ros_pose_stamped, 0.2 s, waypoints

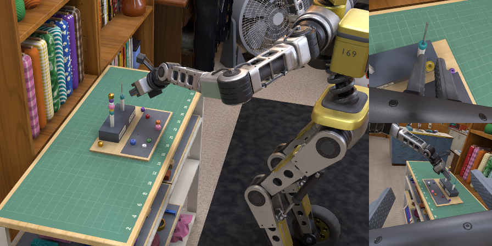R 325 -109 1120, 13 99 -9, 91 -8 41, 110. L 547 355 878, 74 -21 -64, -27 -96 0, 14. Camera -361 1791 1864, 38 -75 -55, -88 -47 4
right_pose: {position: {x: 0.3254, y: -0.1094, z: 1.1199}, orientation: {x: -0.441, y: -0.592, z: -0.589, w: 0.329}}
right_gripper: {position: 0.1100}
left_pose: {position: {x: 0.5474, y: 0.3554, z: 0.8779}, orientation: {x: 0.898, y: -0.126, z: 0.418, w: 0.058}}
left_gripper: {position: 0.0140}

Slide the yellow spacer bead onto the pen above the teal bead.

right_pose: {position: {x: 0.3254, y: -0.1093, z: 1.1200}, orientation: {x: -0.441, y: -0.592, z: -0.588, w: 0.329}}
left_pose: {position: {x: 0.5680, y: 0.3599, z: 0.9105}, orientation: {x: 0.898, y: -0.124, z: 0.419, w: 0.058}}
left_gripper: {position: 0.0103}
